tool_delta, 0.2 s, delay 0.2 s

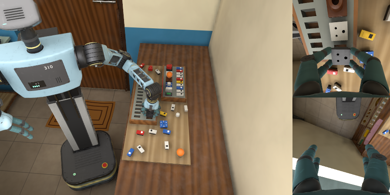R -505 705 412, 0 100 0, 95 0 30, 112, tips 19 -66 131, 19 66 131, -19 66 131, -19 -66 131. L 24 1039 774, -6 100 7, 98 7 -16, 39, tips 18 27 130, 19 -29 131, -19 -29 131, -19 27 130. Base. Camera 1132, 0 76 65, 100 0 0

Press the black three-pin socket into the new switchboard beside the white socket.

R500500500500500500500t500500500i500500500r500500500 L503496504501499491485t500479493i500534486m500535485r500468487
